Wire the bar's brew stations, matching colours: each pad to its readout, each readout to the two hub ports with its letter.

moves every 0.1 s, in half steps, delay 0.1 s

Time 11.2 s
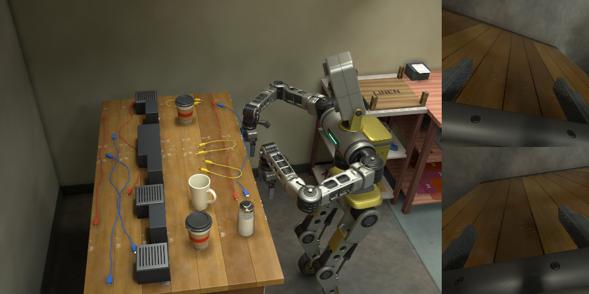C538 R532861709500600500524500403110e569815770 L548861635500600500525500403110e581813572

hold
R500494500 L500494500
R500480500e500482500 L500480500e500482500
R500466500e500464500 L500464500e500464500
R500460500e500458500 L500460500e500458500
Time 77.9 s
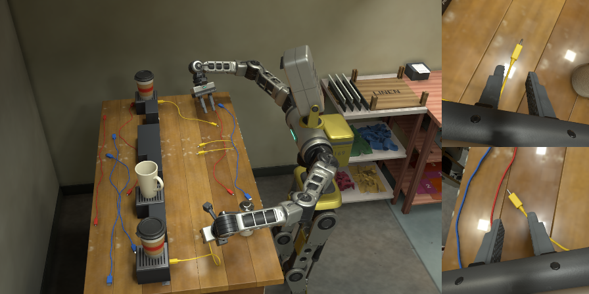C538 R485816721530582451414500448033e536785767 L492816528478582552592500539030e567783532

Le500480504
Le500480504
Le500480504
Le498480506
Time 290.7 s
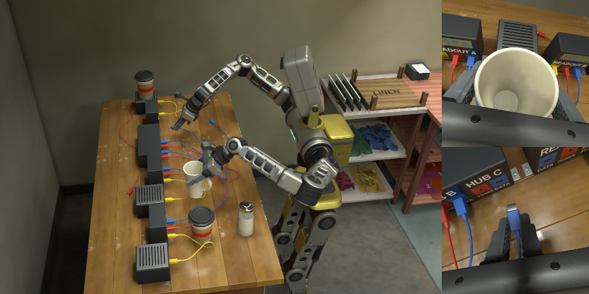C538 R445817687442581497495500600015e522767744 L472792575421561497496500600079e572770534

R470524491500484500500 L516558501
R480518494500494500500 L509548501
R488510497 L504540500
R496504500 L503528499
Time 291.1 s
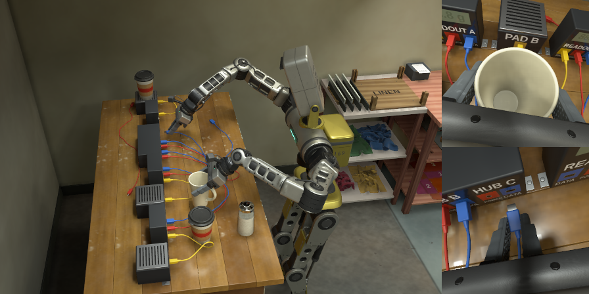C538 R440821686442581492487500599015e520770743 L474803575421562497497500600079e574774532

L502518501
L502510501
L500504500
hold
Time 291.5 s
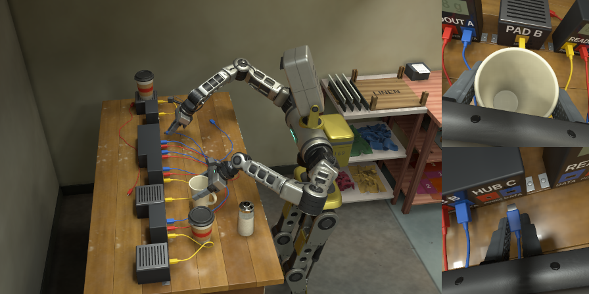C538 R439821686442581493487500599015e520770743 L474806575421562498497499600079e574775532

hold
hold
R500500500 L500500500500500500527
hold
hold
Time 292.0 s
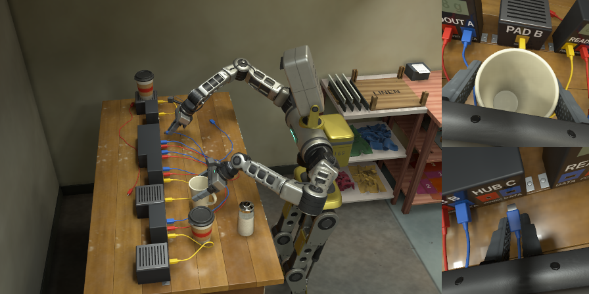C538 R439821686442581493488500599015e520770743 L474806575421562498497499600106e574775532

hold
R494500501499500497500
R489500502501498491500
R485500502503498488500 L500500500
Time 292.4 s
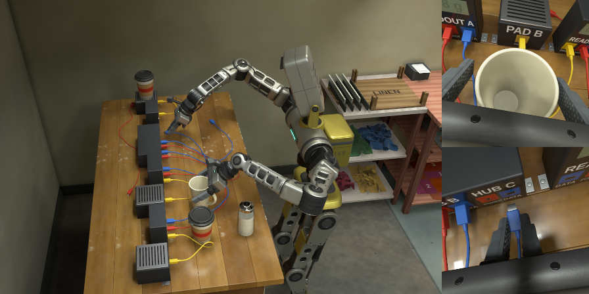C538 R438821686445583492487500599015e519771742 L474806575421562498497500600106e574775532

R483500501503500488500
R487498499501500491500
R492498497
R496500500
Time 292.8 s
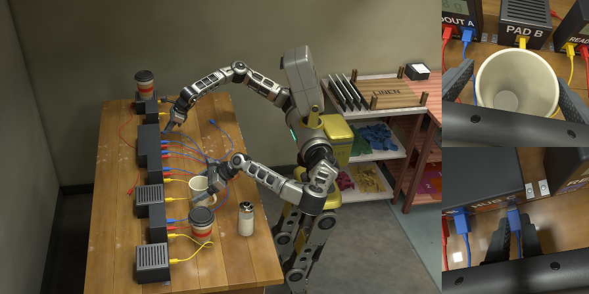C538 R435820686450586493487500599015e517771737 L474806575421562498497500600106e574775532

R494502498
R488502497
R481500497499500502500
R479500499
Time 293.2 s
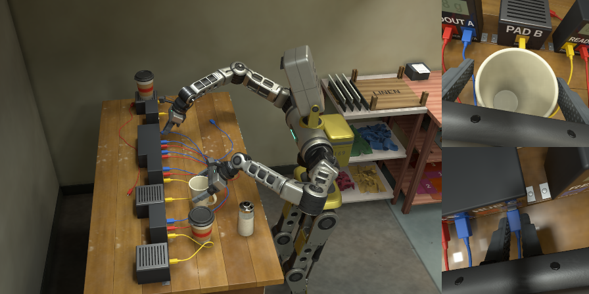C538 R434820686451587493487500599015e516772736 L474806575421562498497500600106e574775532

hold
R487502499
hold
hold
hold
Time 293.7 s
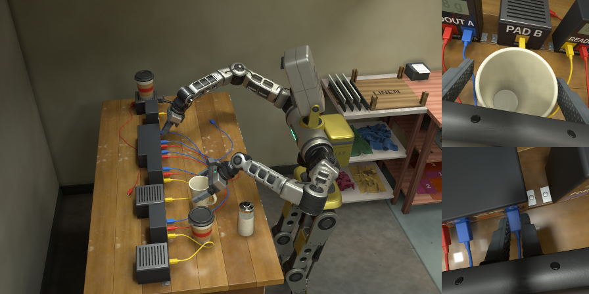C538 R433820685450587493487500599015e515772735 L474806575421562498497500600106e574775532

hold
L496504500
L494504498
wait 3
R497502501500500500500
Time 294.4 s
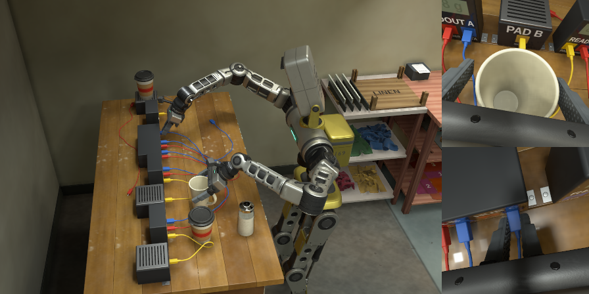C538 R433820685450587493487500599015e515772735 L474806575421562498497500600106e574775532

hold
hold
L500500500
R500500500
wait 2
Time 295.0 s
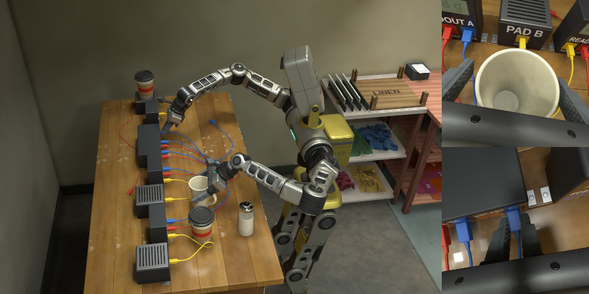C538 R433820685450587493487500599015e515772735 L473806575421562498497500600106e574775532

hold
R500500500500500500510
R500500500500500500509
hold
hold
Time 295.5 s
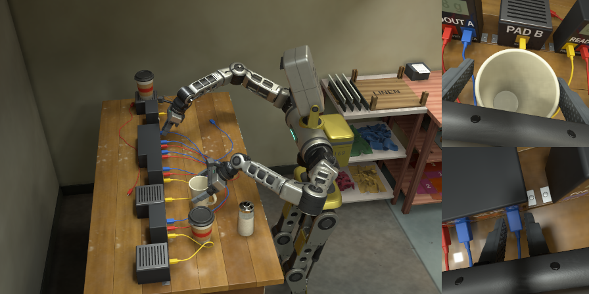C538 R433821686450587493487500599024e516772735 L473806575421562498497500600106e574775532

R500498500 L500498500
R500490500 L504488500
R508480503501502503500 L512476500
R530466509501510503500 L521458501
R555458518499520502500 L529444499498500499497
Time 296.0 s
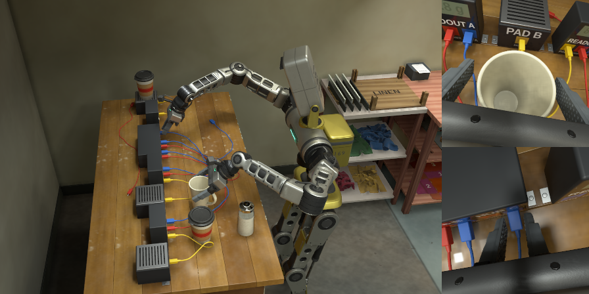C538 R434818686449586494488500599024e517770737 L475802575421562498497499600106e576774531

R582464529499538502500 L543440499499500497500
R601478539501554503503 L562446497500500493497
R615490543502562504500 L584458492500502486500
R620500546502566504500e537466524 L601468487500504481497e556506486
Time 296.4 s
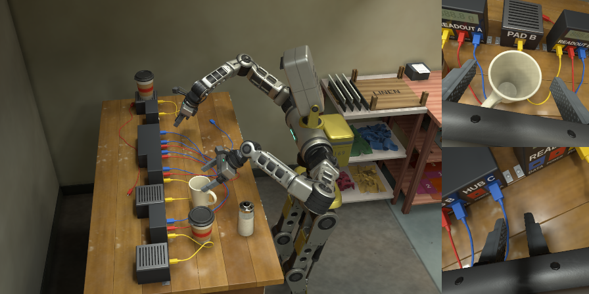C538 R453811693448585510520501598027e526762746 L487790574424565497497500600100e583773530

R622506547502568504500e532468513 L614474485500504478500e559512486
R620512546503568502500e525476509 L620476484501504477497e553518489
R617518544502566501500e518484505 L615478484501504477500e546520491
R604520538503560499500 L604480486500502478497
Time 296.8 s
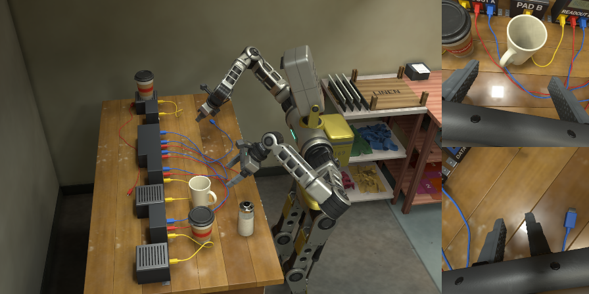C538 R480812703457583536565501576027e532757749 L512784571435576500500500600094e595777527

R575518527503544499500 L577484490498502485500
R546516517503526499500 L548490493499502490497
R521510509501512498500 L519498496
R506502502501504498500 L506500499499500497497
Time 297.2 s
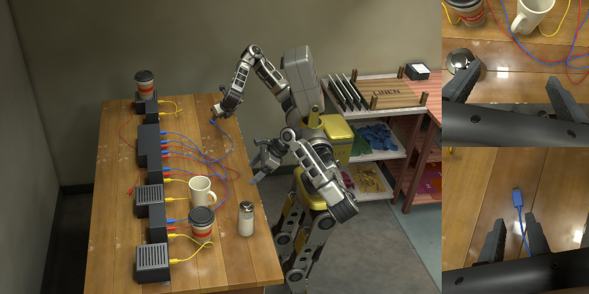C538 R494816708467582547583501556027e533756749 L526781569442582501502500600088e599779526

L500500500
L497500501500500500497
hold
L500500500500498500497
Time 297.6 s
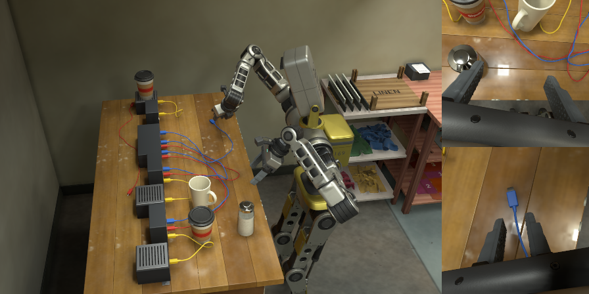C538 R494816708468582548584500555027e533756749 L526781569443582501502501600082e598779526

hold
R498504503 L500500500500500500497
R491512511
R484522521 L500500500500500500497
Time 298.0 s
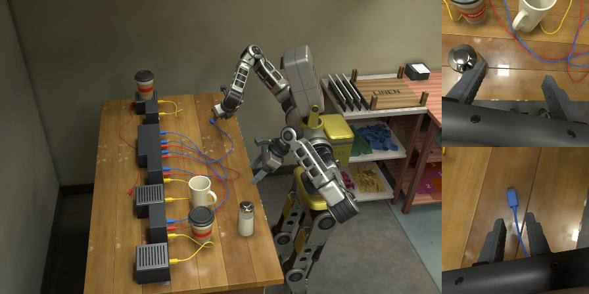C538 R494816708468582548584500555027e533757750 L527781569443582500501501600076e598778527

R477532533
R473540538498498499500 L500500500500500500497
R477538533
R484530521 L500500500500500500497
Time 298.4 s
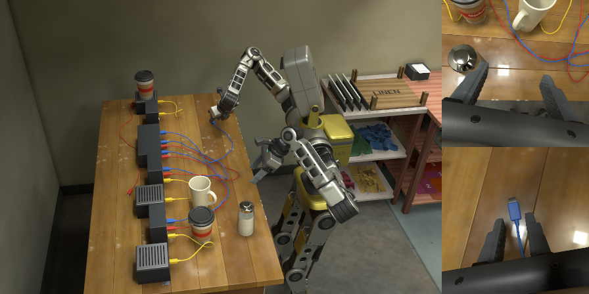C538 R488825716469582547583500556027e533763755 L527781569443582500501501600070e598778527

R492518509
R498510503 L500500500500500500497
hold
L500500500500500500497
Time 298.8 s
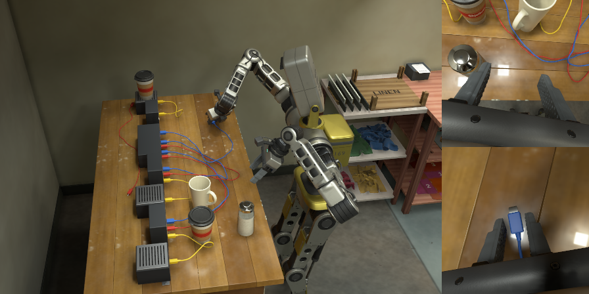C538 R487827717468582547583500556027e533764756 L527781569443582500501501600064e598778527

R500502500500500500473
L500500500500500500497
hold
L499500502500500500497
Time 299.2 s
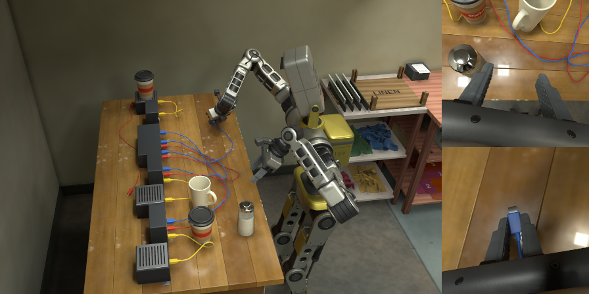C538 R487827717468582547583500556015e533764755 L527781569443582500501501600058e598778527

hold
L500500500500500500497
hold
L498500499500500500497
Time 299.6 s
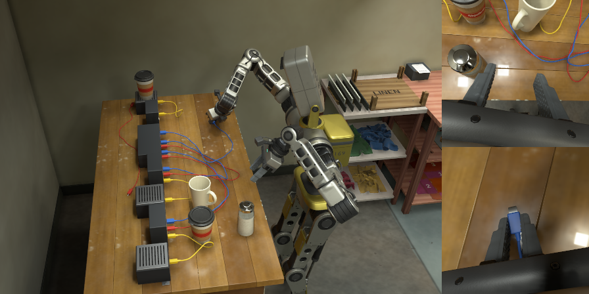C538 R487827717468582547583500556015e533764755 L527781569443582500501501600052e598779526

hold
L499500502500500500497
hold
R498494499 L500500500500500500497
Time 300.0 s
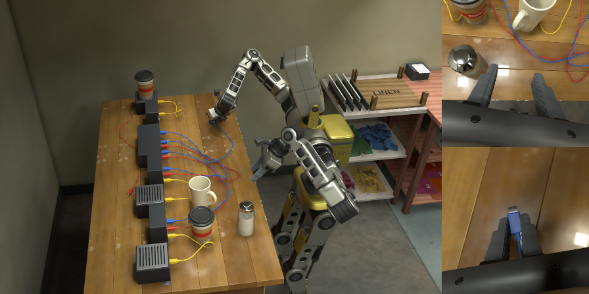C538 R487827717468582547583500556015e533764755 L527781569443582500501501600046e598778527

R496484500500498500500e507488497
R481470497500488500500 L500500500500500500497
R462462492500474500500
R437464488502456501500 L500500500500500500497
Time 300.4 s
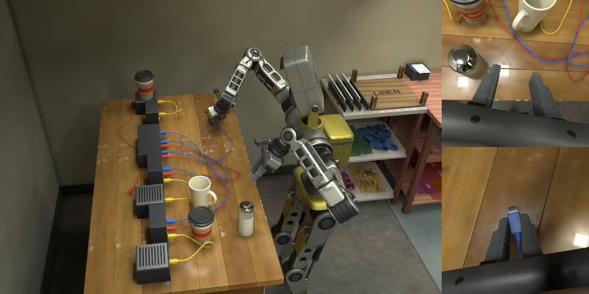C538 R484823717465582545579500561015e534763756 L527781569443582500501501600040e598779527

R414472483502442501500
R404482479502436501500 L500500500500500500497
R403486478501434503500e497514508
R403488478499434502500e495512504 L500500500500500500497
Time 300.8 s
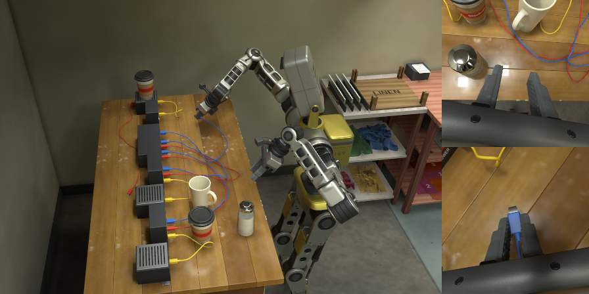C538 R466817713449582527546499589015e534765757 L527781569443582500501501600034e598778527

R404492476499434502500
R408500477499438502500 L498502499501500498497
R414508478499444502500
R430516483499460502500 L500500500500500500500
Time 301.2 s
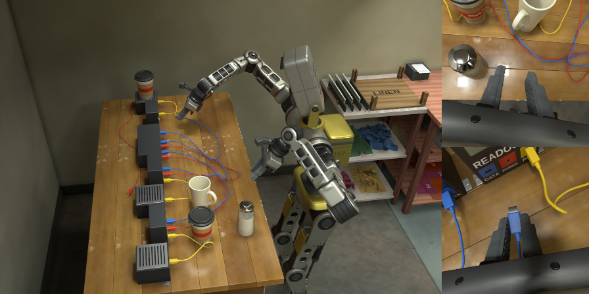C538 R443816708442582498496500600015e529770756 L526781569443582501501500600028e598778527

R448524488501478503500
R468520491499490502500
R483514494
R494506498 L500500500500500500497
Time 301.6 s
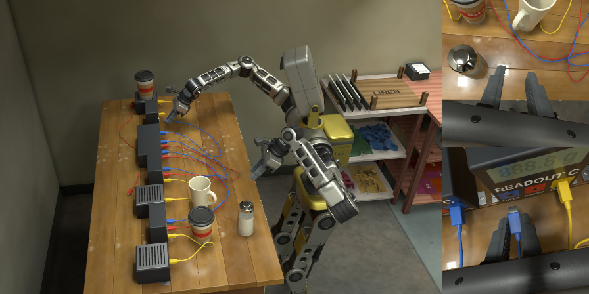C538 R435820706442581491485500599015e525773752 L526781569443582500501500600028e598779526

hold
hold
hold
hold
R491500499501498498500
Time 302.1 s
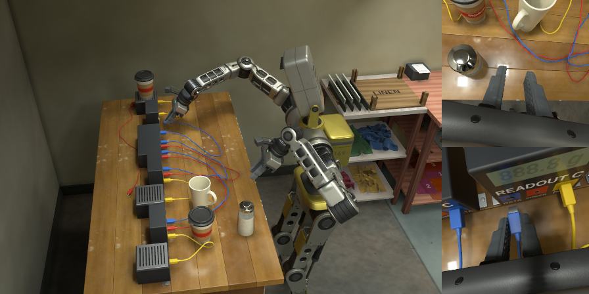C538 R434821706442581491485500599015e525773752 L526781569443582500501500600025e598779526

R482498498
R482500495
R483500496
R482500498
